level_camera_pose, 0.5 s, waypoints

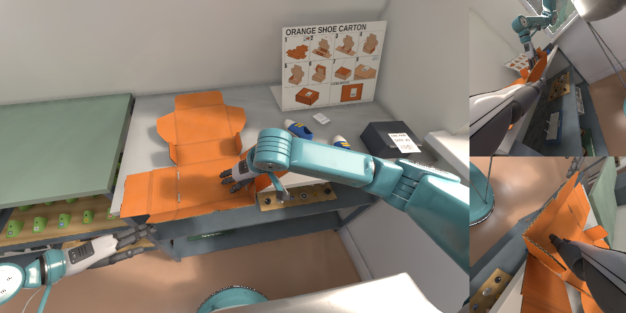R 61 497 312, 42 83 37, -91 40 13, 29, tips 56 104 74, 27 143 97, 4 153 103. L -285 561 114, 20 97 16, -75 26 -61, 28, tips 56 -104 75, 27 -143 96, 4 -150 107. Base. Head -10 52. Camera 1331, 0 79 62, 100 0 0
R515624328542583537409540513029t500500500i500500500m500500500 L429640279520597516425526439028t500500500i500500500m500500500 B500500500 E500500

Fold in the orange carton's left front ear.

R517627328549580535413547513015i500493508m508496503 L429630291516598509414518451028m500496495 E501500
